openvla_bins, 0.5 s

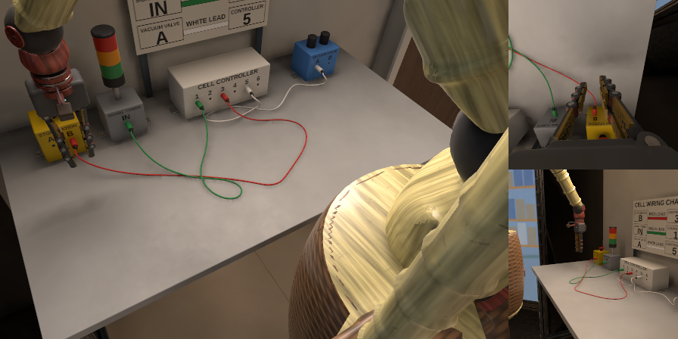R -370 -39 819, -8 67 73, -85 34 -40, 28. Base. Camera 729, 7 -68 -73

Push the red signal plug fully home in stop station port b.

133 130 119 128 128 128 54 128 128 128
